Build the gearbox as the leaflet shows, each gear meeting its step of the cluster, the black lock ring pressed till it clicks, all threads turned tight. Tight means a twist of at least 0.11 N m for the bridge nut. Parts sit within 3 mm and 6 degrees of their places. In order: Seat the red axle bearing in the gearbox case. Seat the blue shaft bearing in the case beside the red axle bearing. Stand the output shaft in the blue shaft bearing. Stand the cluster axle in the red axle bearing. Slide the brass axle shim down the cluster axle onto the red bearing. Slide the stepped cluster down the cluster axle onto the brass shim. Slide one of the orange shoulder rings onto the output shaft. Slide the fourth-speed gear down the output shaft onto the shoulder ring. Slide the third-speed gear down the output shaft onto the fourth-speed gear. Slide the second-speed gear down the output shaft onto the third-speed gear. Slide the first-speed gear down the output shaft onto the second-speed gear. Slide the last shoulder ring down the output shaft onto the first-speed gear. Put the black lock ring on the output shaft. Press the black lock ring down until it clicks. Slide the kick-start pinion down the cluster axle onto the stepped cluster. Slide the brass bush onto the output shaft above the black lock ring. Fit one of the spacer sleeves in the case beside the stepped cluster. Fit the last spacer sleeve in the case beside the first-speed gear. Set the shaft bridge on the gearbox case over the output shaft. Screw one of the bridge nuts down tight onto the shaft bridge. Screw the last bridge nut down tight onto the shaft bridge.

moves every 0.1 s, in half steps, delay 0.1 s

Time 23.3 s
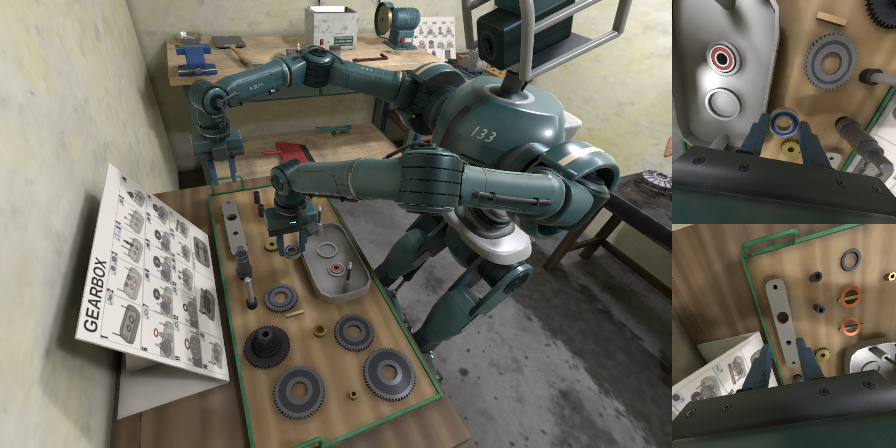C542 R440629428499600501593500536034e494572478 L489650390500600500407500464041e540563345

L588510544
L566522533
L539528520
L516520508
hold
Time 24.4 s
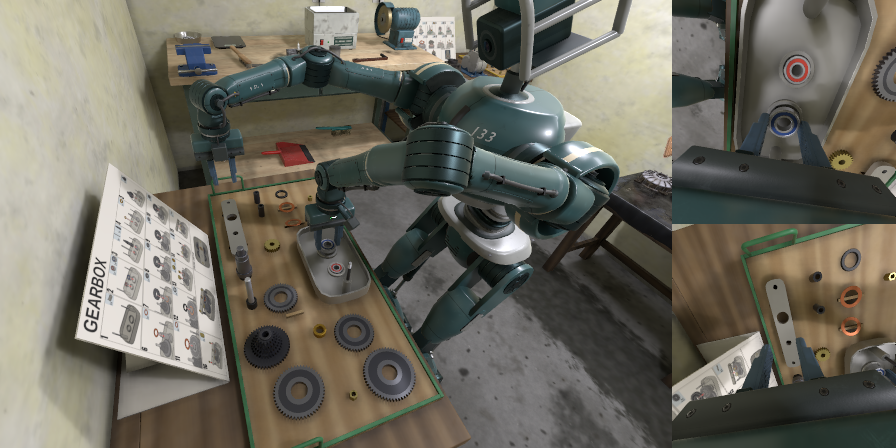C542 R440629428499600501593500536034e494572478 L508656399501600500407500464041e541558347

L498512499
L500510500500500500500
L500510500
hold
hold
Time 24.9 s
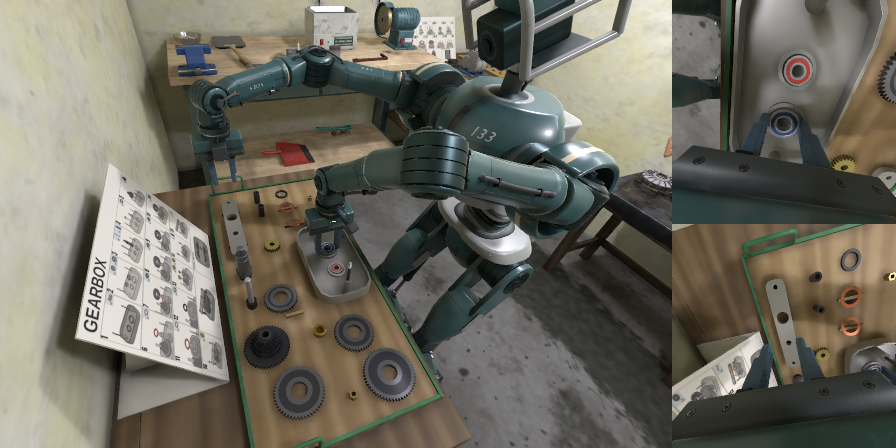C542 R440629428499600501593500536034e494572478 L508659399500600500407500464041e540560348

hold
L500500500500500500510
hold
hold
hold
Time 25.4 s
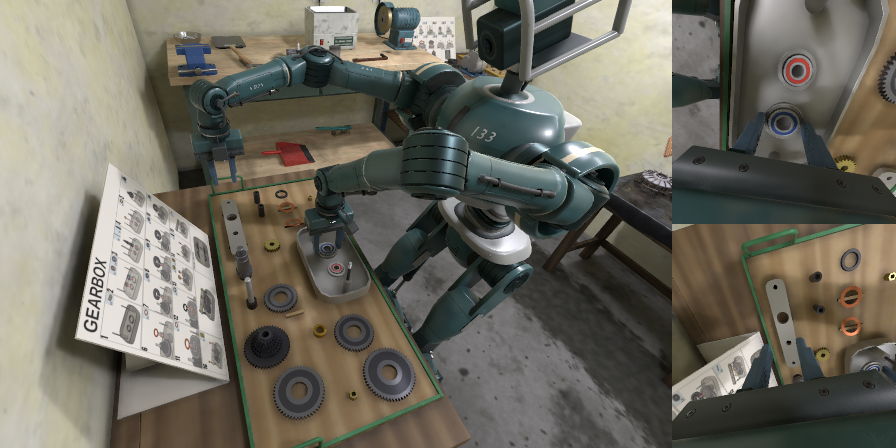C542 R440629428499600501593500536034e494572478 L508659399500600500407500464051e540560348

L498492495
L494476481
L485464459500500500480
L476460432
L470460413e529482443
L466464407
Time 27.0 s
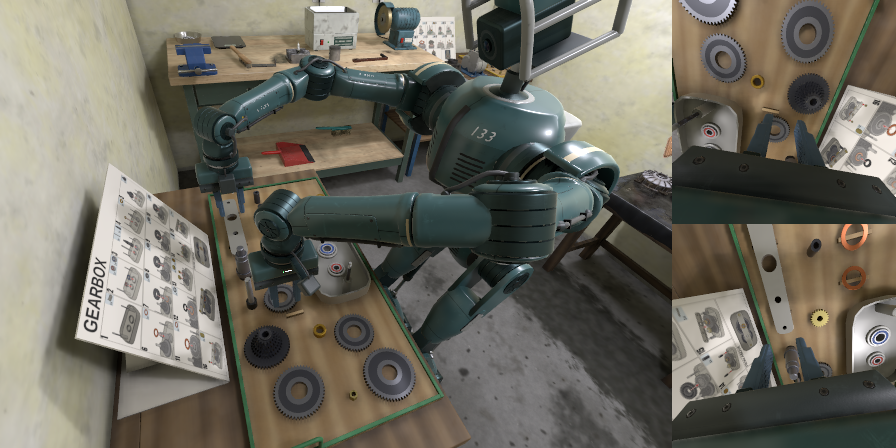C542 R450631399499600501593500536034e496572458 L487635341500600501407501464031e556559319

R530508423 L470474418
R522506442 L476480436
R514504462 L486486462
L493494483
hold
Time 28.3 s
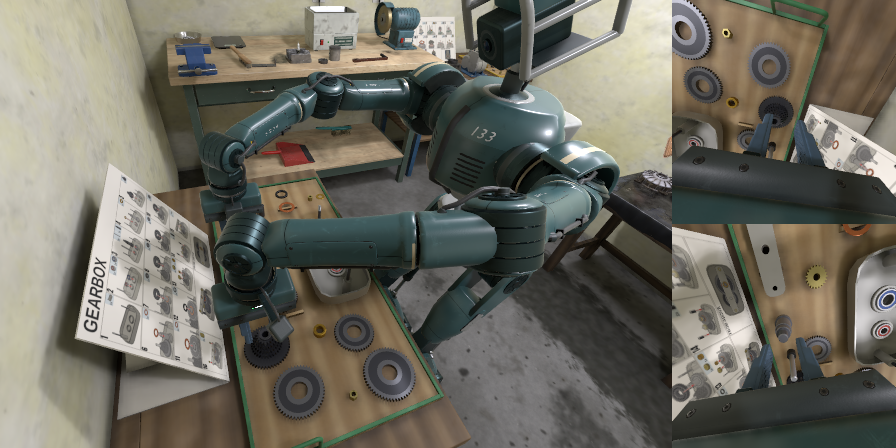C542 R457633381499600501593501536034e500575441 L480629322500600501407500464031e554563318

R499538502 L500500500
R500532500
R499528502
R500526500
R498516499
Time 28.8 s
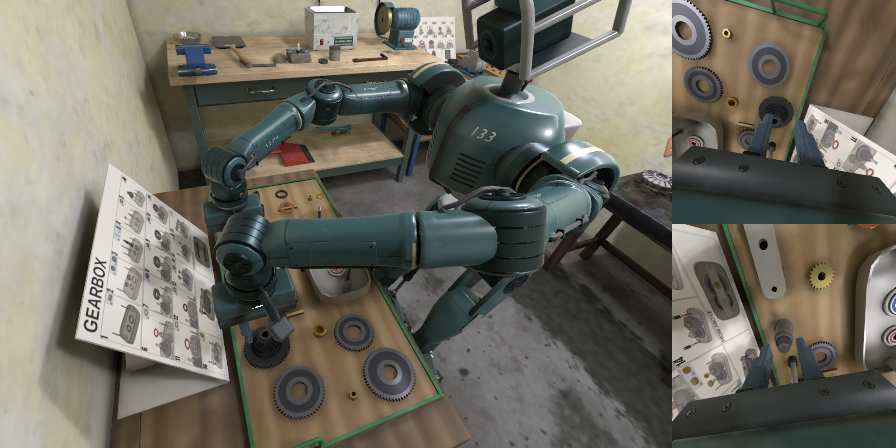C542 R456641381499600501593501536034e500580441 L480629322500600501407500464031e554563318

hold
hold
R502500501500500500466
hold
hold
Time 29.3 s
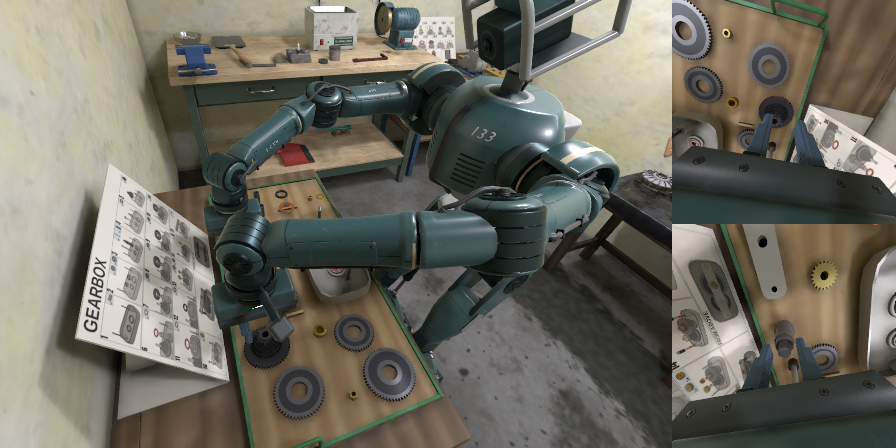C542 R456643381499600501593501536028e500581441 L480629322500600501407500464031e554563318

hold
hold
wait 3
R500480500
R505460503
R530448513
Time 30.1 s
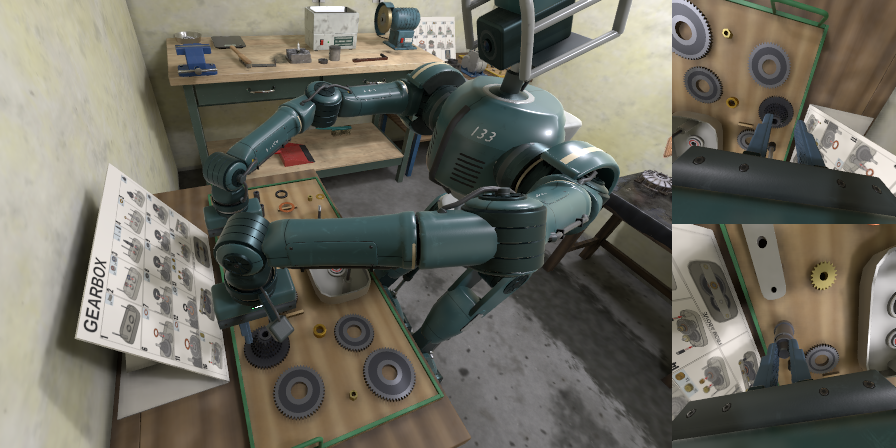C542 R456643381499600501593501536015e500580441 L480629322500600501407500464031e554563318

R560450523
R582466532e483452579
R592480535e489458575
R595490538e494466566 Le498494504
R597490538e497472559
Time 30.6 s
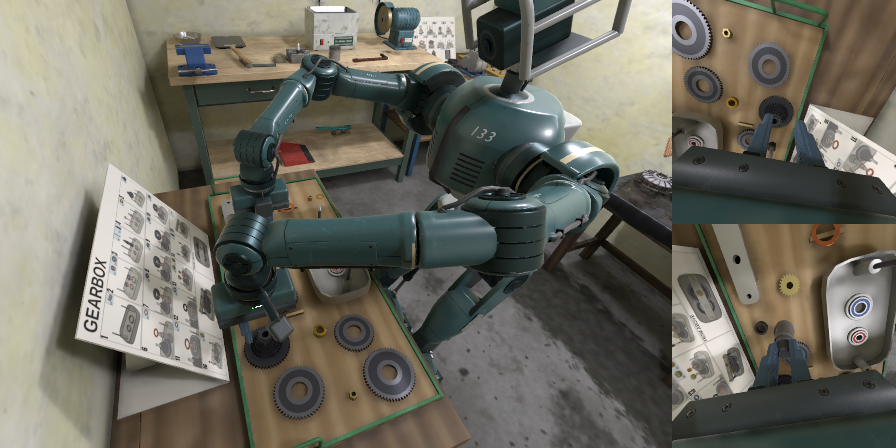C542 R472634387498600501593501536015e496569457 L480629322500600501407500464031e554563318

R597492538e500474549
R597492538
R596492537
R589496533
R564510523
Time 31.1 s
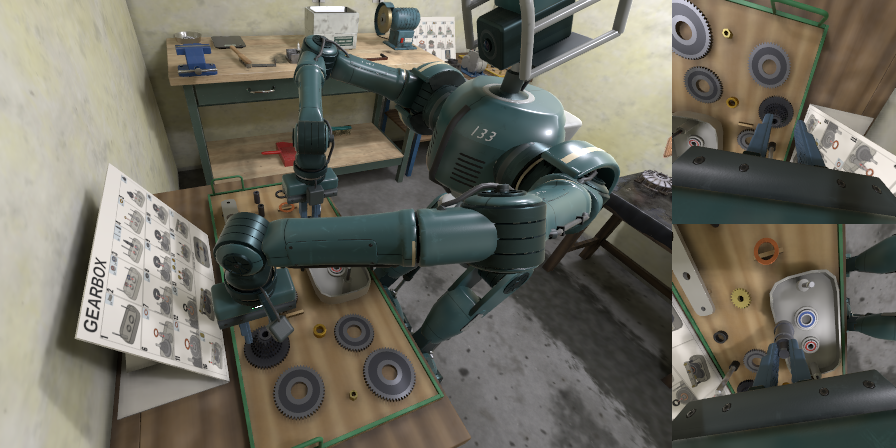C542 R497632397499600500593501536015e496563470 L480629322500600501407500464031e554562319

R536524513
R513520506
hold
hold
hold
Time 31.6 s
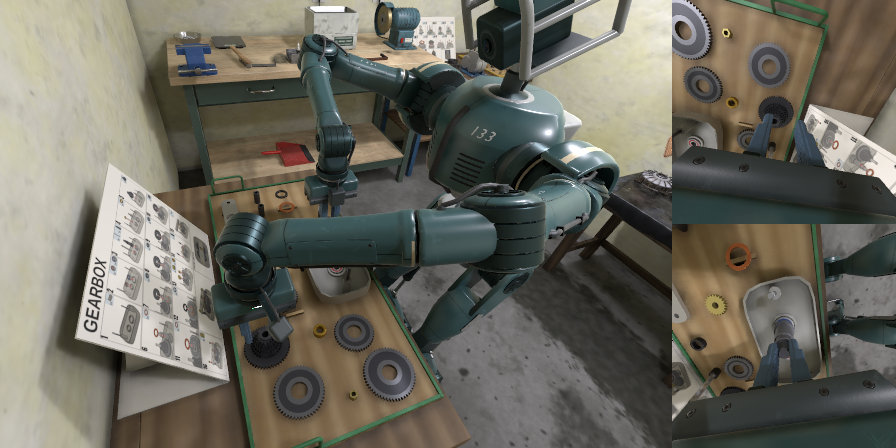C542 R507636401499600501593501536015e496564472 L480629322500600501407500464031e554562319

R501498498
R501502498
R500506500
R500508500
R500508500
R500508500
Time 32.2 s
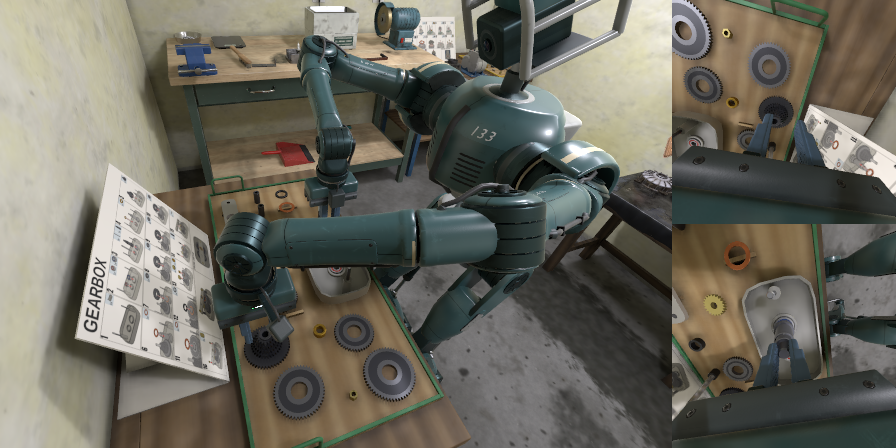C542 R507638400499600500593501536015e496565471 L480629322500600501407500464031e554562319

R500508500
R500508500
R500506500
hold
hold
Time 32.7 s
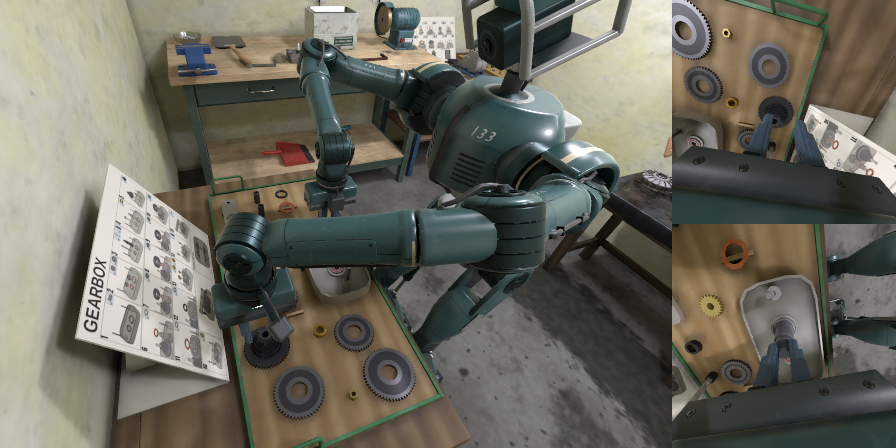C542 R507640400499600501593501536015e495566471 L480629322500600501407500464031e554562319

hold
R500500500499500502510
hold
hold
hold
R499490502501502498500 L496502509
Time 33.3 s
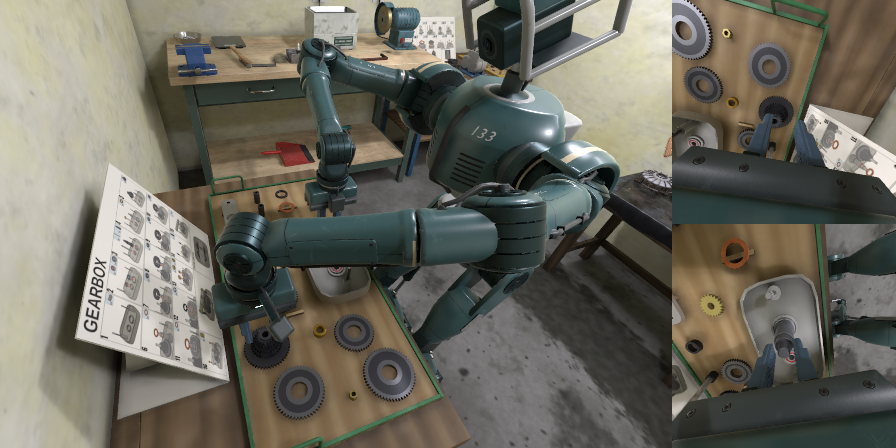C542 R507640400498600500593502536025e495566471 L480629322500600501407500464031e554562319

R500468504 L489504526
R498450521500514500500e509468527 L482506549
R496444549500534500500e513460558 L473508572
R494460575500554500514 L468510587
R493492590500564500500 L465514592
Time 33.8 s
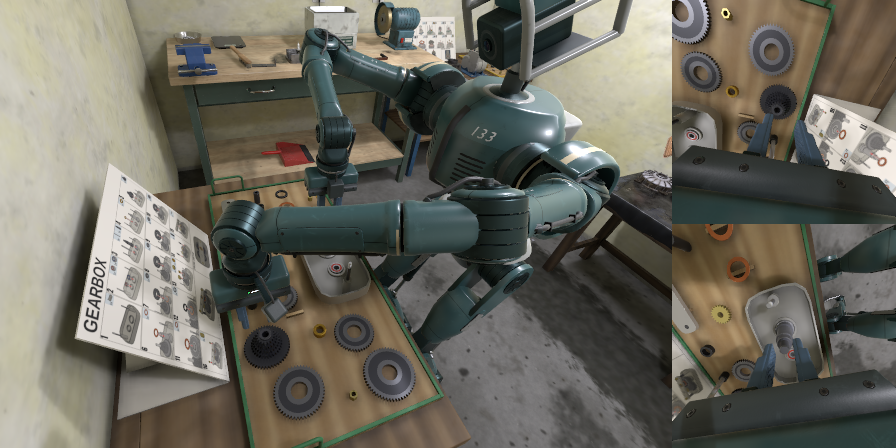C542 R506630407499600500598501519026e498559482 L476630333500600501407500464031e548563327

R491522594500568500500 L466514590
R490536596501570498500 L467514589
R491542598501572498500 L470512579
R491544598500570500500 L478508558
R491546598500570500500e541530592 L486504538
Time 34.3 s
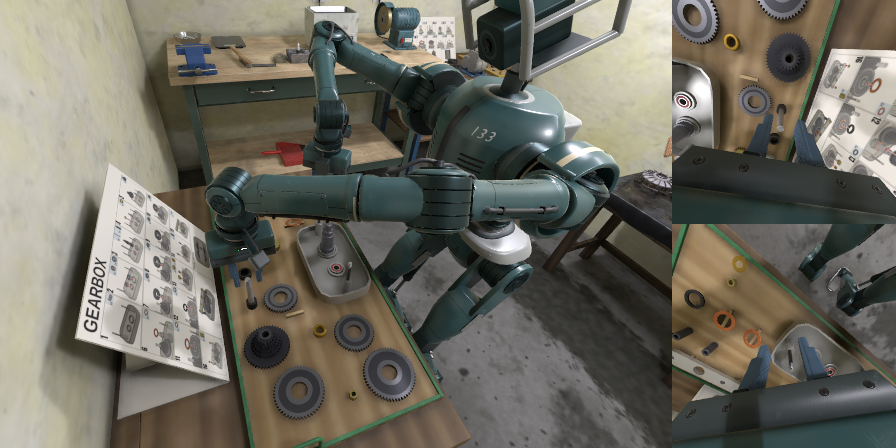C542 R504636430499600500593500463039e502563502 L468633354500600501407501464031e541568339

R493544595500568500500e547532589
R491546594502568501500e552538584 L498502504
R492550592503566499500e556552580
R493550577501556498500e551550564
R496546554500538500500e538538544
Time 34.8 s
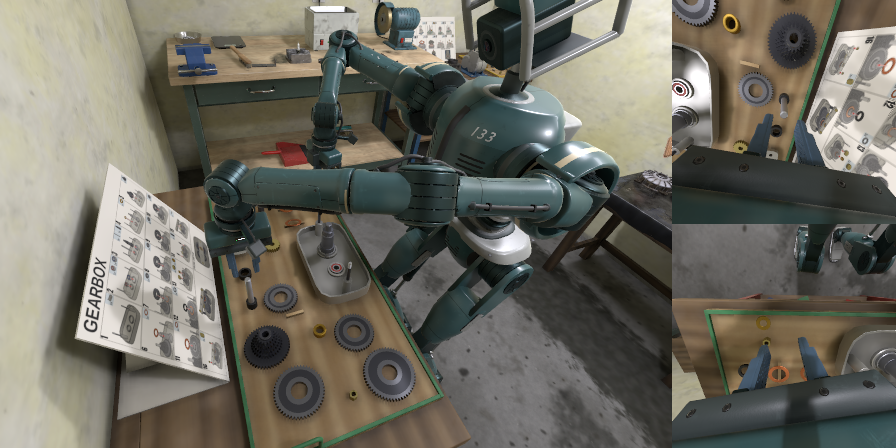C542 R502648455499600499553500415039e515573526 L466634359500600501407500464031e539570344

R496532530502520501500
R499516511502508501500
hold
hold
hold
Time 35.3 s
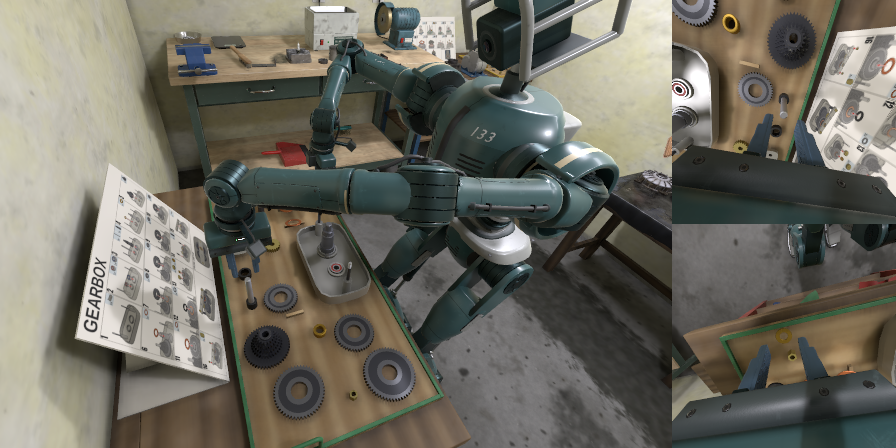C542 R502656463499600500535500406039e520579532 L466634359500600501407500464031e539570344

L500518500
L501534498
L503540499
L500534500
L500532500
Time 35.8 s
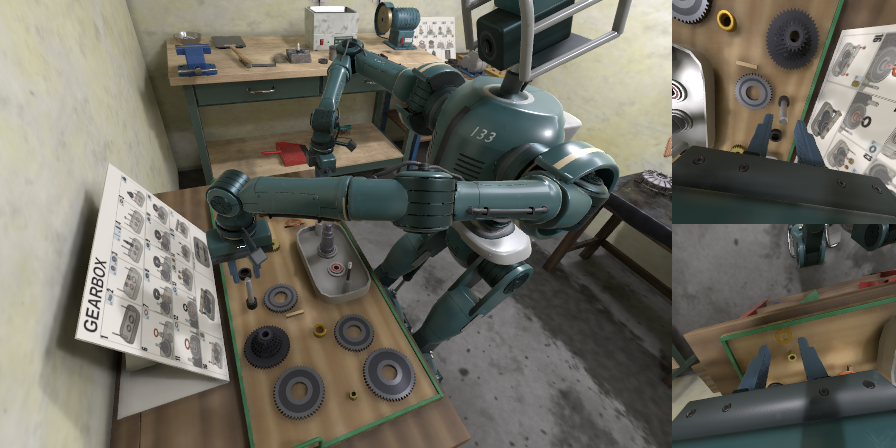C542 R502656463499600500536500407039e520579532 L466640359500600501407500464031e538572343

L500528500
L500518500
hold
hold
L500498500500500500469
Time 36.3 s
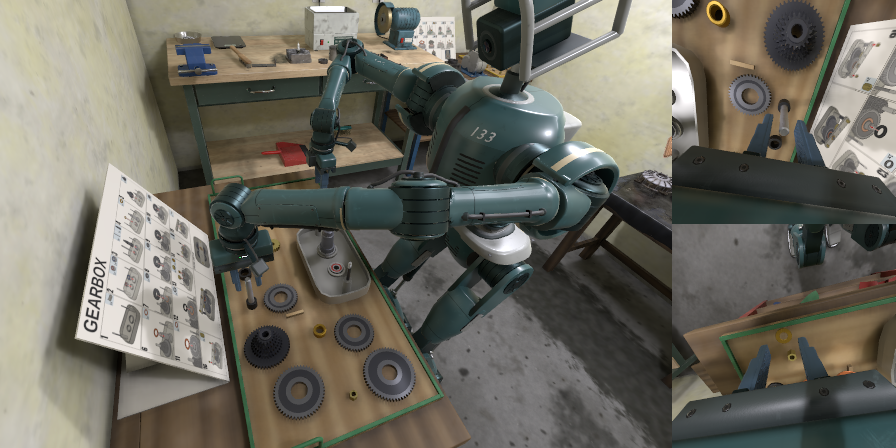C542 R502655463499600500536500407039e520579532 L466645359500600501407500464031e538575344

hold
hold
hold
hold
hold
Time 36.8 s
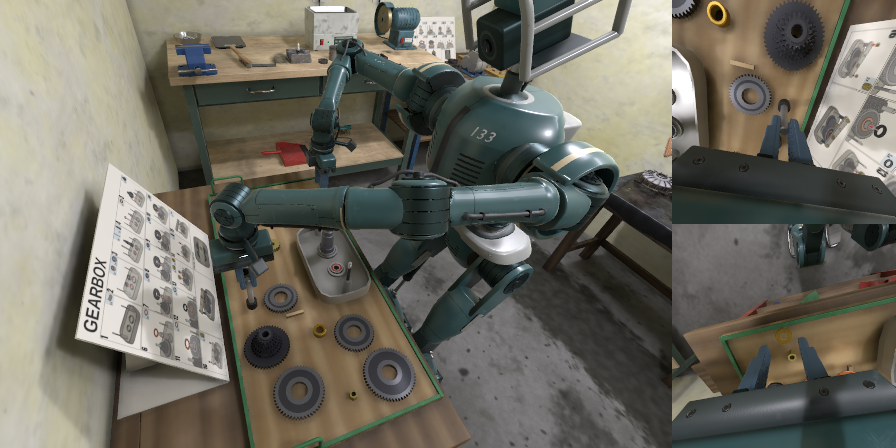C542 R502655463499600500536500407039e520579532 L466645359500600501407501464012e538575344

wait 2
L500476500e501480503
L502450501
L516424508
L534420517
L560440532
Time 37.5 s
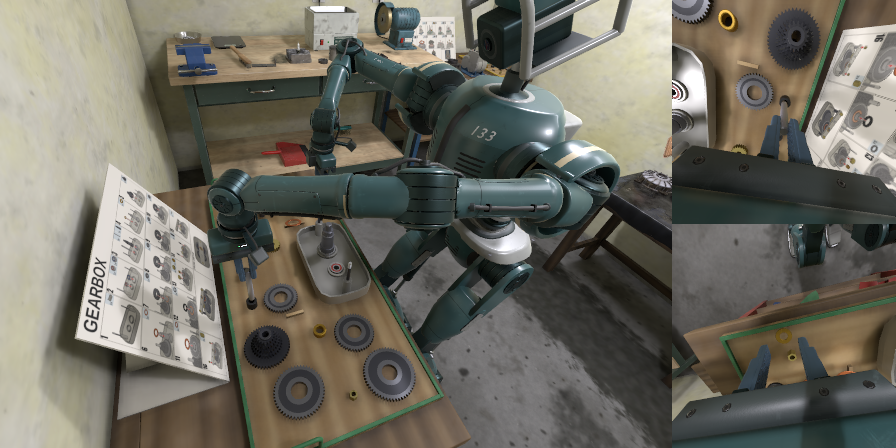C542 R502656463499600500536500407039e520578532 L468634360500600501407500464012e541564341

L585476545
L597498551e540442464
L599506552e537448476
L597510551e533456483
L598510549
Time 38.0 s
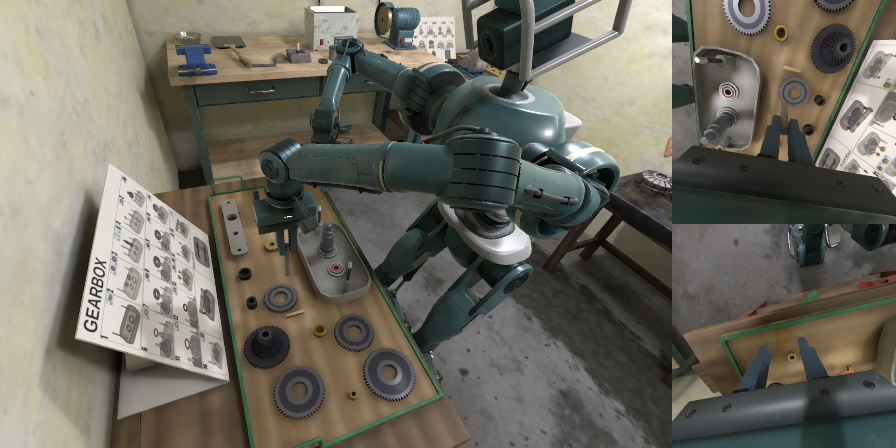C542 R502656463499600500536500407039e520579532 L489629371500600500407500464012e550552333

L597514548
L590518547
L567526536
L540530522
L515522510
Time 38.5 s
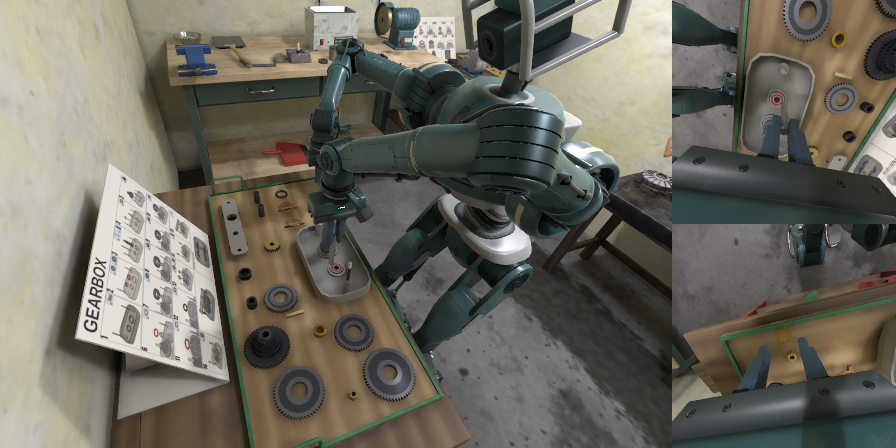C542 R502655463499600500536500407039e520579532 L513635383500600500407500464012e554544332

L505508503
hold
hold
hold
L500504500
L500508500
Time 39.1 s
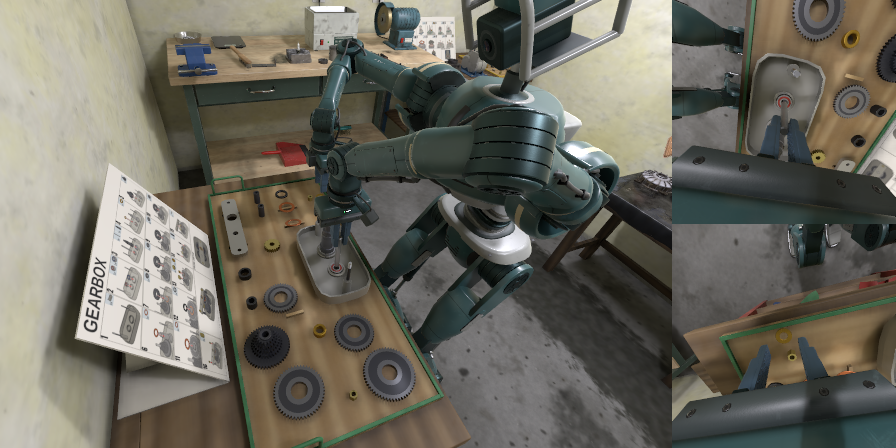C542 R502655463499600500536500407039e520579532 L514637383501600500407501464012e554545332

L500512500
L500512500
L500510500e496498507
L500510500
L500510500
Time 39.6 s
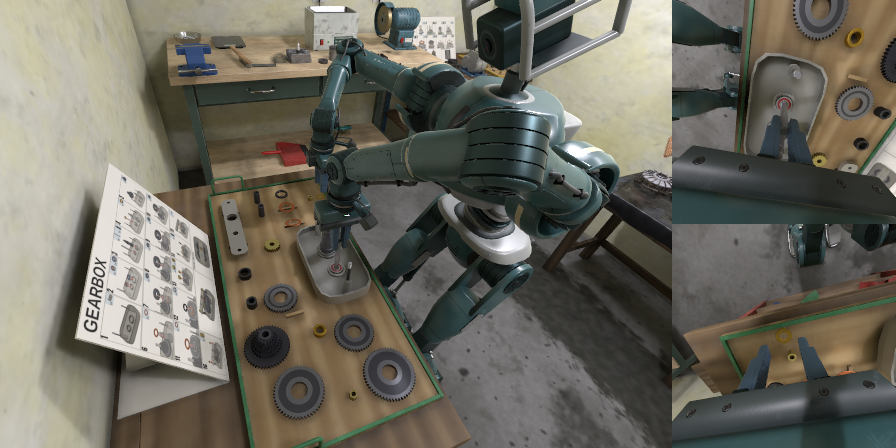C542 R502655463499600500536500407039e520578532 L514640383501600500407501464012e553545333

L500512500
L500508500
hold
hold
L500500500500500500510
hold
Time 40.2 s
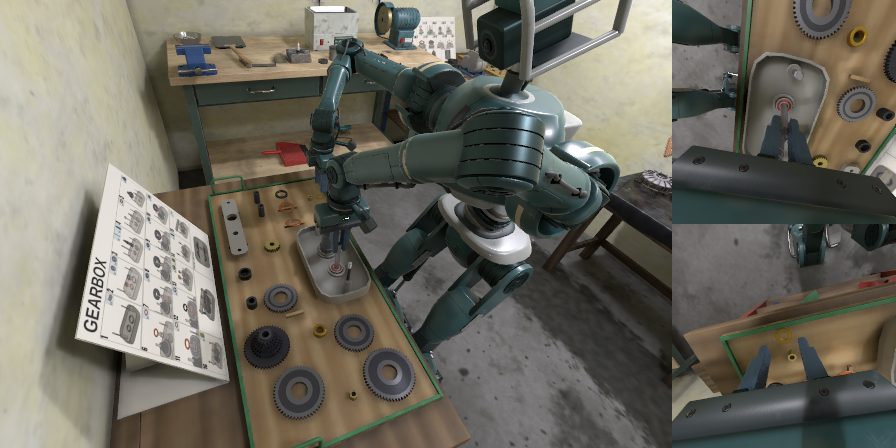C542 R502655463499600500536500407039e520578532 L514642383501600500407501464012e552546333

hold
hold
R500506500500500500503 L500494500
R500524500e497514501 L500476500
R500538500e492520494 L496456496
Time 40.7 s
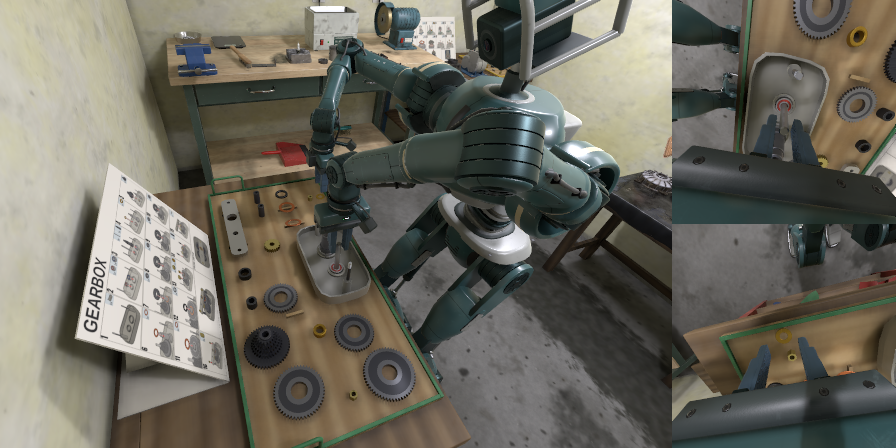C542 R502656463499600500536500407039e520578532 L514641383501600500407501464022e552546333

R500538500e492516494 L487442482
R500530500 L472446462500500500533
R500522500 L457476438
R500518500500500500460 L446508424
R500510500500500500460 L441524417
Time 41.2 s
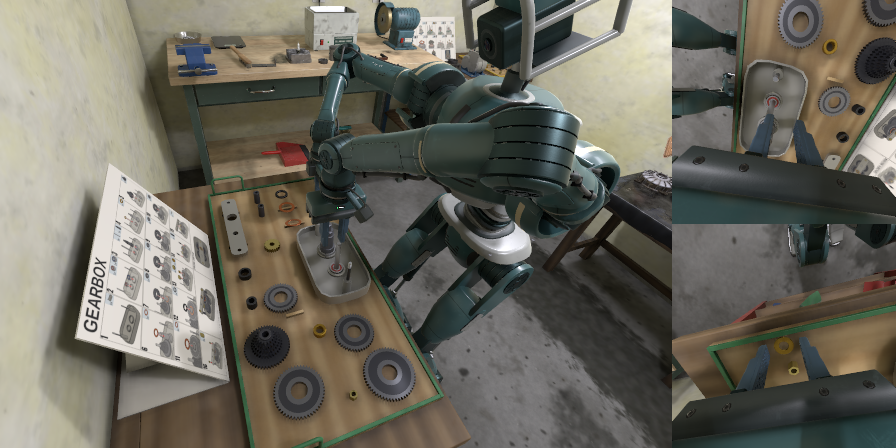C542 R502664463499600500536500407042e518582530 L509630376500600500407500464033e557543328

R500504500500500500460 L439522416
L441522417
L439522416
L441522417e487550485
L441522417e486554488
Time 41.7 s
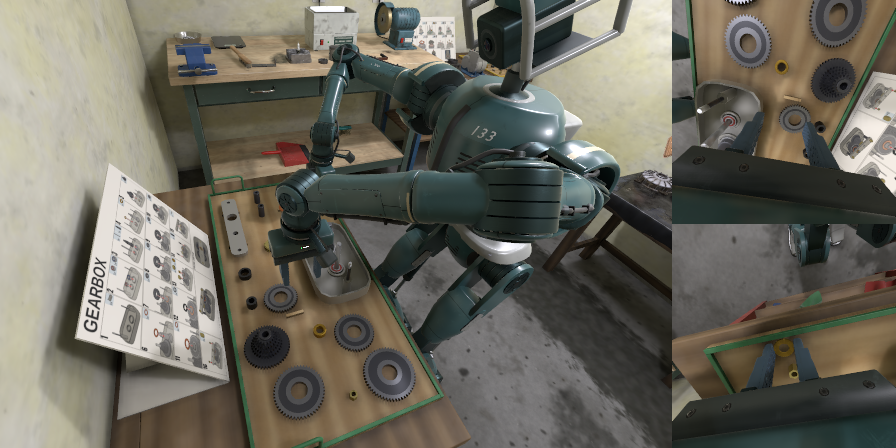C542 R502665463499600500536500407027e518582530 L493636354501600501407501464055e555555322

L441524417
L447526427
L464534451
L480534477
L492522494
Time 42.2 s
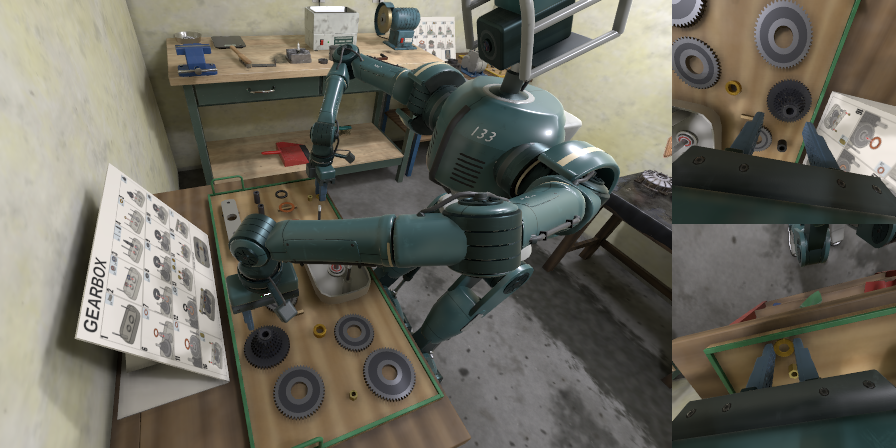C542 R502665463499600500536500407027e518583530 L479644334501600501407501464055e550569322

hold
hold
hold
R501478498
R503452495500498500500
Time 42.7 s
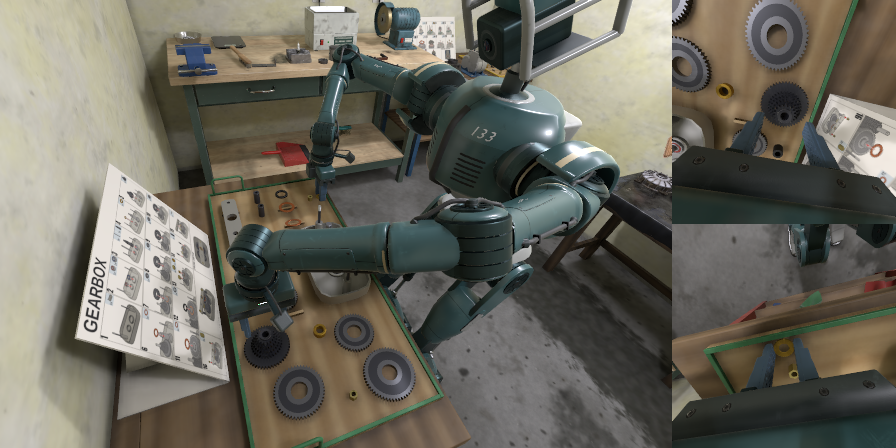C542 R502665463500600500536500407027e518582530 L479645334500600501407500464055e550570322

R504424484500490500500
R504412469500482500500
R506414447500470500500e469460464
R512426428501458498500e451450442
R513442411501448498500
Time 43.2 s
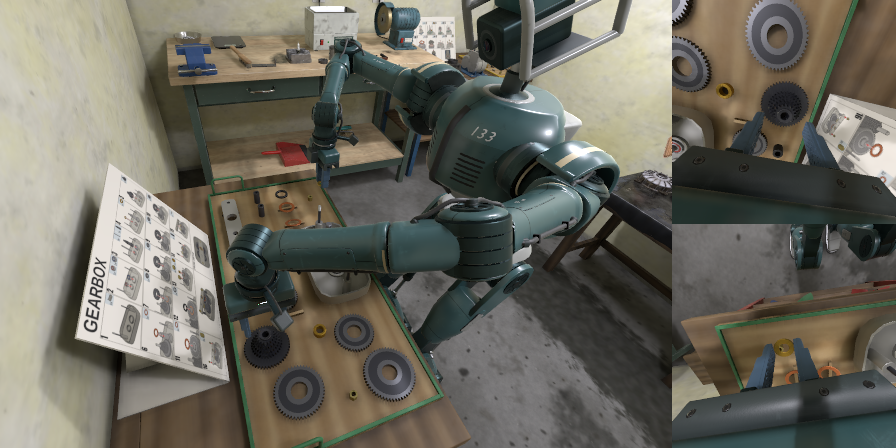C542 R503647456499600500547500412027e517577528 L479645334500600501407500464055e550570322

R515458403500444500500
R516470396500442500500
R516476396500442500500
R514478395498440499500
R514478395498440499500e470480395
